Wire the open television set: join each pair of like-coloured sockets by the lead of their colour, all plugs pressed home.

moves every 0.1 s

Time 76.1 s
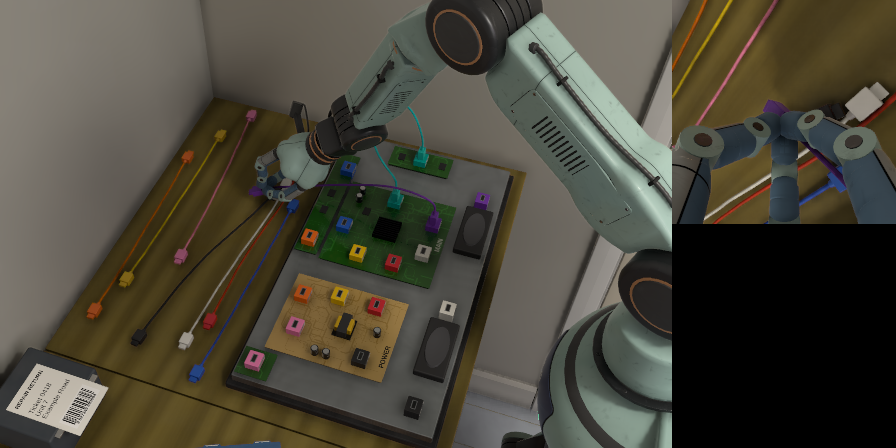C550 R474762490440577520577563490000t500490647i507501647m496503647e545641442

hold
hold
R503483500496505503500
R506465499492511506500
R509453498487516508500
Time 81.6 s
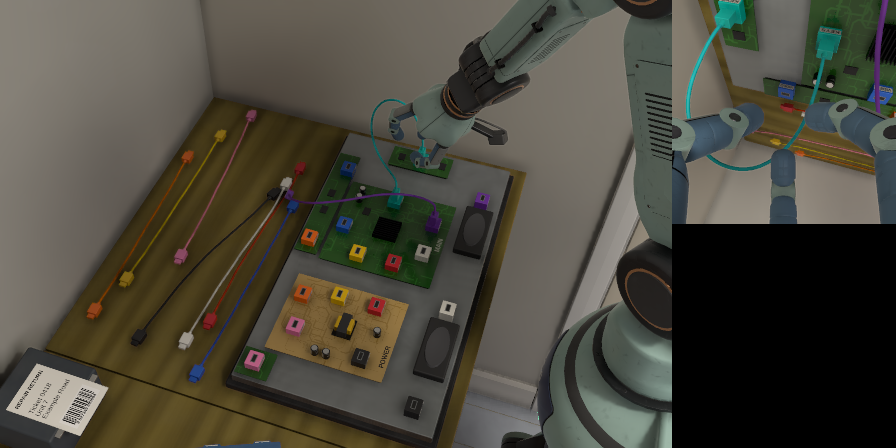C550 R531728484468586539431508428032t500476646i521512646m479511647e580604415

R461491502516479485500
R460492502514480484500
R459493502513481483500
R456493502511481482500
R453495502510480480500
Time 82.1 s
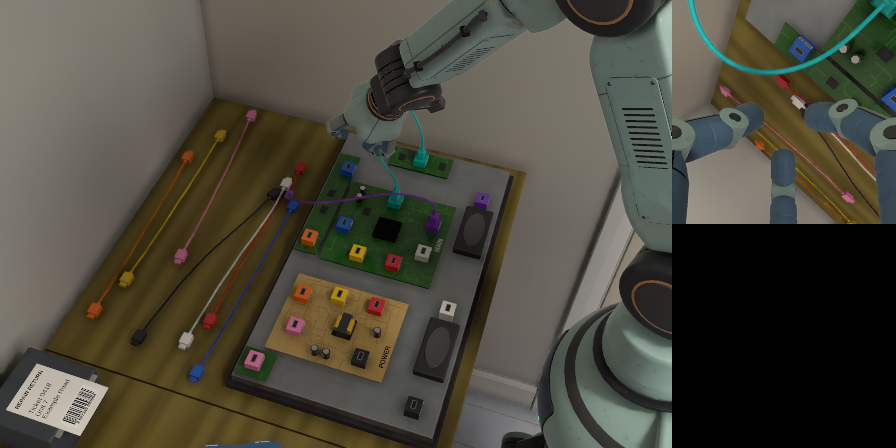C550 R509724484479584550470543415032t500476646i521512646m479511647e569607414

R450498502509480478500
R448502503508481478500
R452512503504483477500
R457522503500485476500
R469534503496486475500
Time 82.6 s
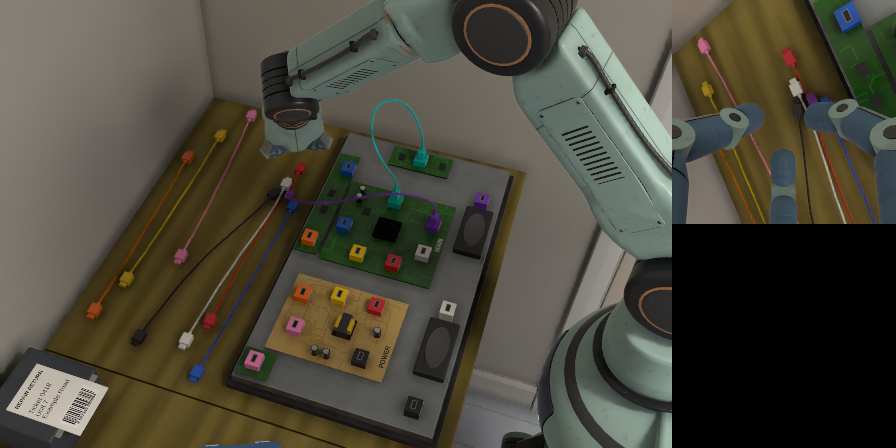C550 R484731485500586552520551416032t500476646i521512646m479511647e548622418

R481543503493487475500
R490546503489488476500
R494547503486489478500
R497543504488492484500
R500537505492495490500
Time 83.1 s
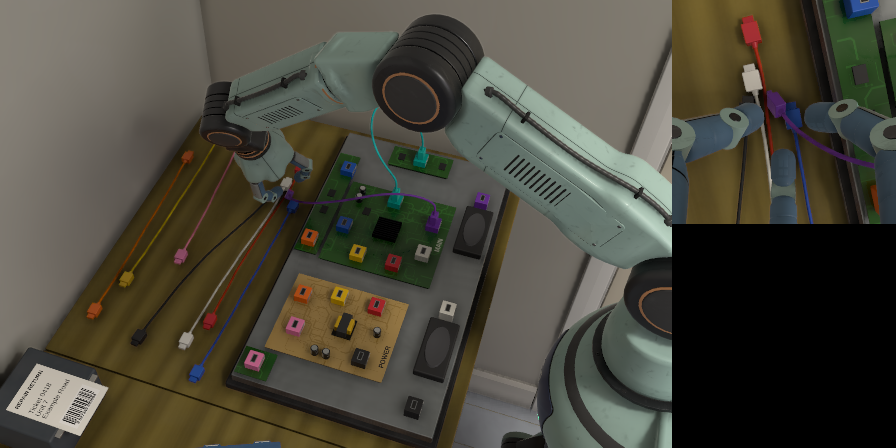C550 R481755486527589536550519416032t500476646i521512646m479511647e530650427

R501522503
R501508501499500499500
R500500500500500500500
hold
hold
hold
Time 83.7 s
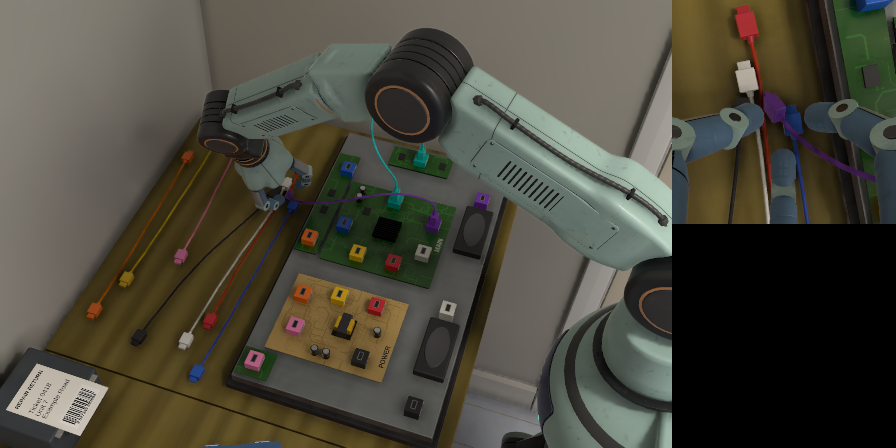C550 R481759486529589534552516416032t500476646i521512646m479511647e528656429

R501505501t500505500i497498500m505498500
R502509502501500501500
R502510502i497498500
R501509502t500505500i497498500m505497500
R501508502i497498500m504497500
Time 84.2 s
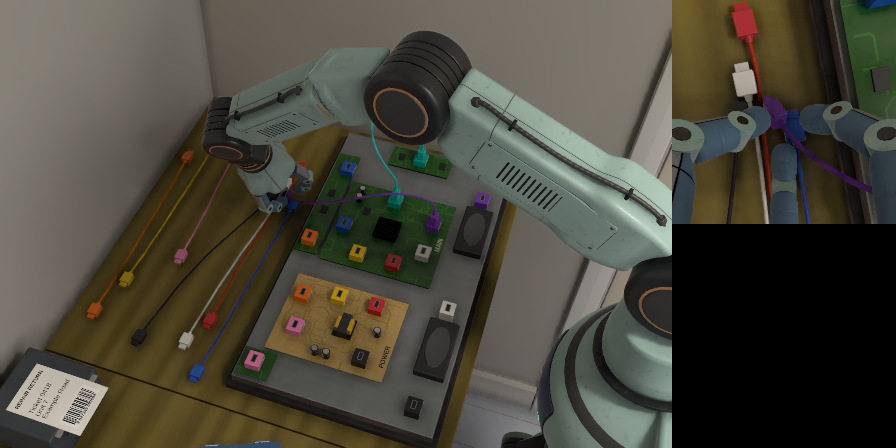C550 R482763487528589535551517416022t500482646i518510646m484509647e527658430

R501506501t500505500i497498500m504497500
R501503500t500505500i496498500m505497500
R500502500t500505500m505498500
Rt500505500i496498500m505498500
Rt500505500i496498500m505497499
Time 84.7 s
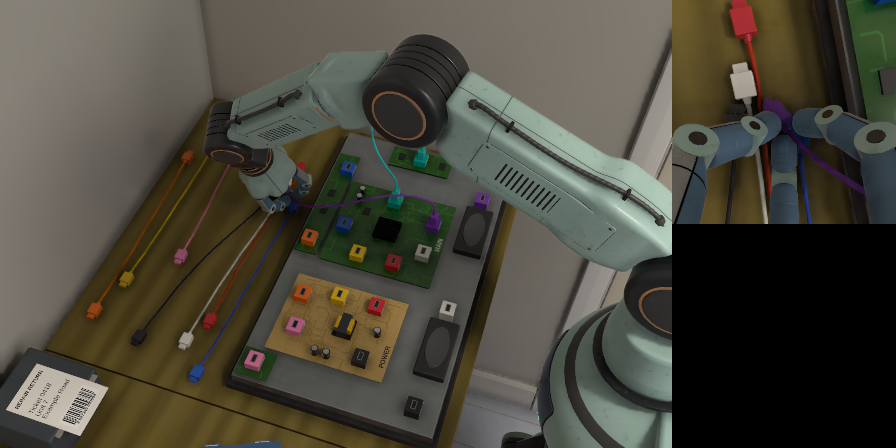C550 R482765487528589535551517416010t500489647i514508646m490506647e527659430

Rt500505500m505497499
Rt500505500i496498500m505497500
Rt500505500i496498500
Rt500506499i496498500m506496499
R500498500t500507499i495497500
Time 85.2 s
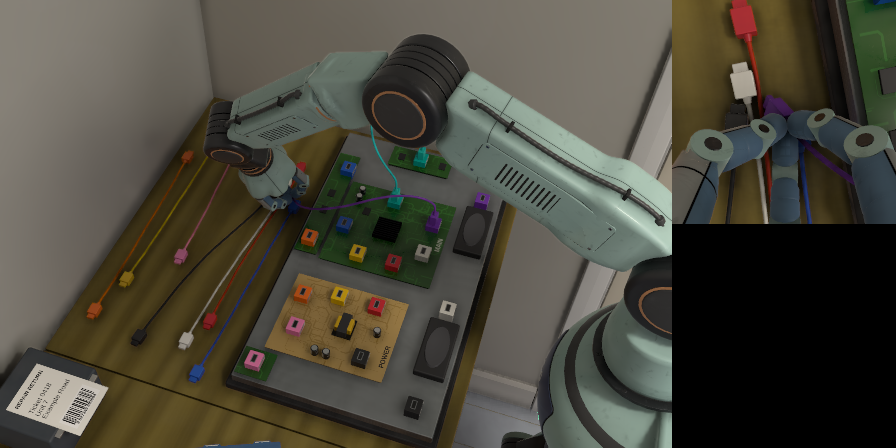C550 R482765487528589535551517416001t500493648i510506647m494505648e527659430

R500495500i494497499m506495498
R500492500i493496498
R501490500i492495498
R501488500i492495498
R500486500t500508496i494496496m509494495
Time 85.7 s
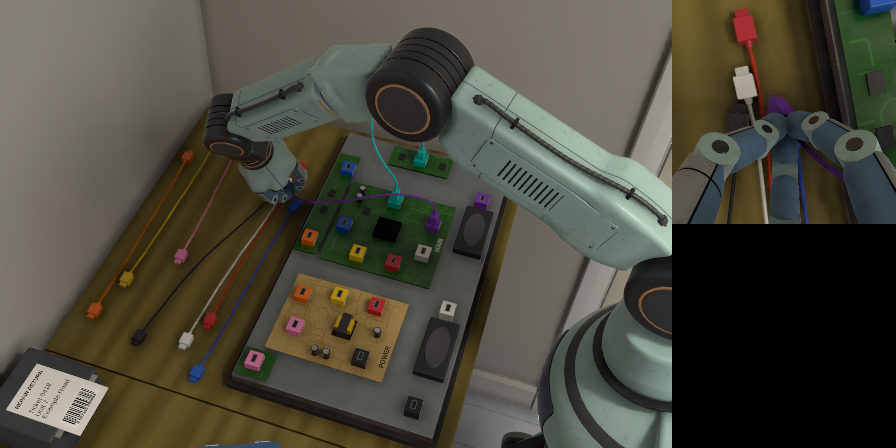C550 R482761487528589535551517416000t500494649i508505649m493505650e528656430

R499490500t500513493i487492491m516490490
Rt500518490i482489487m522487485
Rt500519489i479488485m523485483
Rt500517491i482489488m521487486
Rt500512493i487492492m515490490
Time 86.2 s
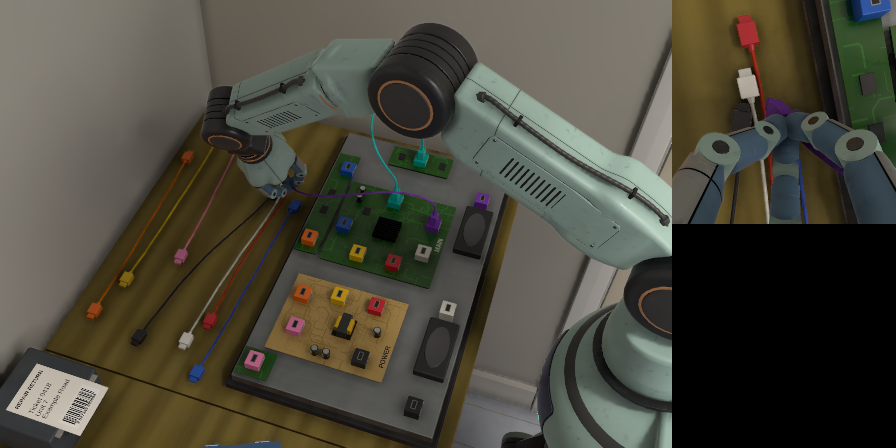C550 R482758487528589535551517416000t500496649i507504648m495505650e528654429

Rt500510495i489493494m513491492
hold
hold
hold
hold
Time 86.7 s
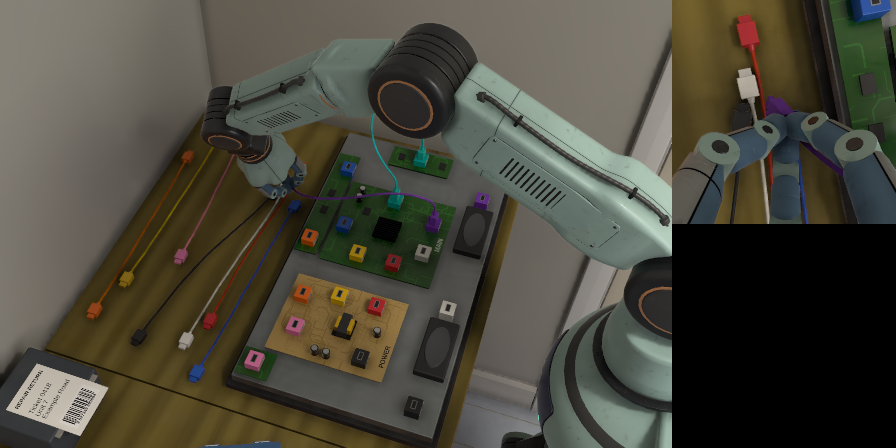C550 R482758487528589535551517416000t500495649i507504649m495505650e528654429

hold
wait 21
Rt500512494i488493493m514490491
Rt500513493i487492492m515490490
Rt500511494i489493493m513491492
hold
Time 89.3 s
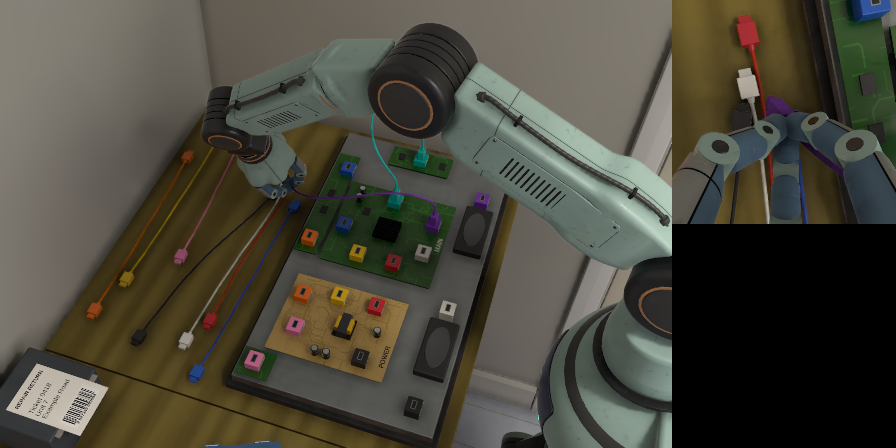C550 R482758487528589535551517416000t500495649i507504648m495505650e528654429

hold
hold
Ri489493494
hold
hold
R500492500
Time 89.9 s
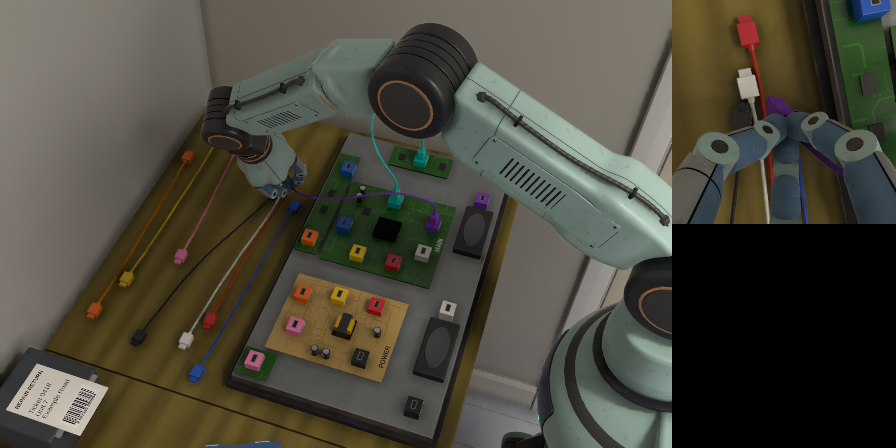C550 R482758487528589535551517416000t500495649i507505649m495505650e528654429

R500483500i488493493m514490491
R501485500t500512494i487492492m515490491
Rt500511495i489493494m513491492
hold
hold
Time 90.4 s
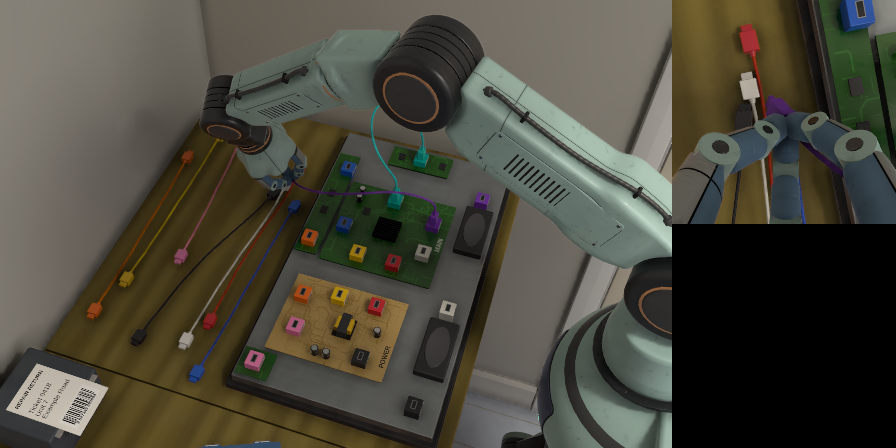C550 R482753487528589535551517416000t500495649i507505649m495505650e530651429

Rt500511494i489493493m514490491
Rt500512494i488493493
Ri488492492
Rt500511494i489493493m513491492
B499501500
